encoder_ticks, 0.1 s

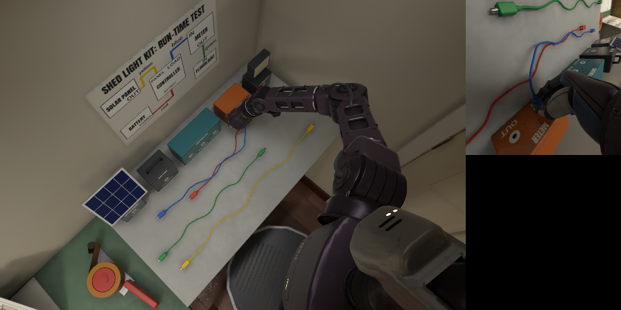R joints 10 59 -40 73 81 -28 -100, 426 -423 47, 43 -45 -78, 24 89 -38, 10, tips 14 28 104, 20 51 106, 6 51 105, -8 36 47, -18 35 43. Torso joints 879. Base. Camera 227 45 1075, 14 -30 -94, -91 -41 0
2164,2718,1596,2874,2970,1727,913,10,14,28,104,20,51,106,6,51,105,-8,36,47,-18,35,43,879,0,0,2048

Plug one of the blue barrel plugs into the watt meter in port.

2163,2718,1596,2874,2972,1727,912,16,15,25,104,20,55,106,7,55,105,-8,36,47,-18,35,43,879,0,0,2048
